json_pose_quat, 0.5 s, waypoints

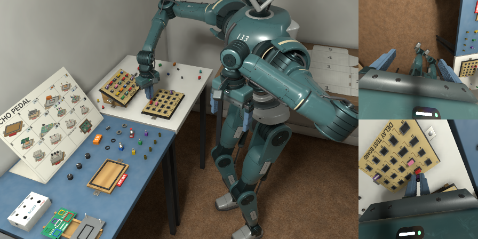R 424 -264 915, 0 -1 -100, 90 43 0, 9. L 292 338 1209, 0 1 -100, 43 -90 0, 110. Base. Camera 628 986 1817, -20 -74 -65, -95 30 -4
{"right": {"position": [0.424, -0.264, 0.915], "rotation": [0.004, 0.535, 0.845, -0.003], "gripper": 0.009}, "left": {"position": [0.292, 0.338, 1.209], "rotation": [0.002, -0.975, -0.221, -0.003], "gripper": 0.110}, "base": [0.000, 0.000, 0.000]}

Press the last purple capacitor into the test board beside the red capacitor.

{"right": {"position": [0.448, -0.232, 0.908], "rotation": [0.006, 0.449, 0.894, -0.002], "gripper": 0.000}}
